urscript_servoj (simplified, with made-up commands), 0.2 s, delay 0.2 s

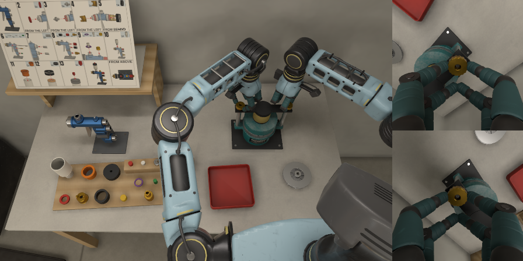R joints 99 10 -95 60 99 -92 -93, 563 -41 205, 0 0 -100, -80 61 0, 23, tips 18 -19 130, 19 19 131, -19 6 126, -19 -5 126. L joints 105 17 -104 66 -73 87 91, 565 87 206, 0 0 -100, 72 70 0, 23, tips 18 20 130, 19 -20 131, -19 -5 127, -19 5 126. Torso joints 646. Base. Camera -10 200 1032, 49 5 -87, 2 -100 -4
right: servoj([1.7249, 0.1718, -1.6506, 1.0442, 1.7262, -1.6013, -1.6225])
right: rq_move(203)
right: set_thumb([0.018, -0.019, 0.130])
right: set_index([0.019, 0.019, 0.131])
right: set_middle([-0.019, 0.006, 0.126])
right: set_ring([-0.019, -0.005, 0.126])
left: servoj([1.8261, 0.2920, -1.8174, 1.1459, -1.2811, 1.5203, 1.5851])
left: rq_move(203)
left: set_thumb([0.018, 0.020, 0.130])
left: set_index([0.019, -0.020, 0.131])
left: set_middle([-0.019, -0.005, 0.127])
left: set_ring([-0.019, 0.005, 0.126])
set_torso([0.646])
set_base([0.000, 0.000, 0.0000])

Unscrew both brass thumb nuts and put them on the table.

right: servoj([1.7045, 0.2305, -1.5999, 1.1812, 1.6866, -1.6224, -2.6724])
right: rq_move(237)
right: set_thumb([0.018, -0.003, 0.125])
right: set_index([0.020, -0.007, 0.119])
right: set_middle([-0.019, -0.005, 0.120])
right: set_ring([-0.019, 0.007, 0.120])
left: servoj([1.8689, 0.3239, -1.8917, 1.1553, -1.2222, 1.4870, 2.6779])
left: rq_move(236)
left: set_thumb([0.019, 0.003, 0.124])
left: set_index([0.019, 0.007, 0.119])
left: set_middle([-0.019, 0.008, 0.119])
left: set_ring([-0.019, -0.009, 0.119])
set_base([0.000, 0.000, -0.0002])
